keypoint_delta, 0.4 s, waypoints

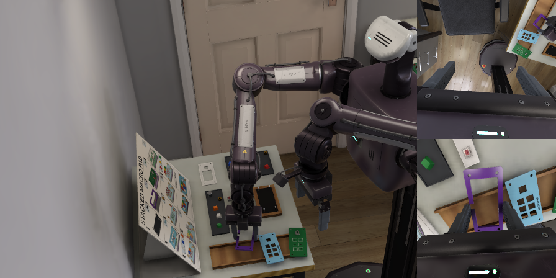R -17 1475 1240, 0 100 0, 99 0 -15, 55. L 154 1090 989, 0 100 0, -33 0 94, 110. Base. Camera 1532, -6 65 76, 100 9 0

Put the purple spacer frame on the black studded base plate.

R565491649509500483494499514 L500499502500501500500501500
